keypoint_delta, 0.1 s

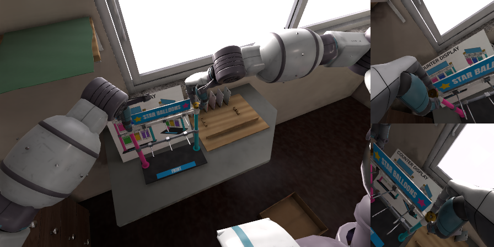R 21 525 539, 0 100 0, -61 0 79, 9, tips 17 38 152, 23 79 154, 9 55 79. L -247 524 443, -1 100 -2, 46 -1 -89, 10, tips 24 -36 153, 23 -79 154, 9 -55 80. Base. Camera 865, -4 77 64, 100 5 0

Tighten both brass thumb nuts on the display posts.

R498501499494499507505499493t506514496i501490497m500500500 L497501500490499511513499497t498487497i502512496m500499499 B500500500
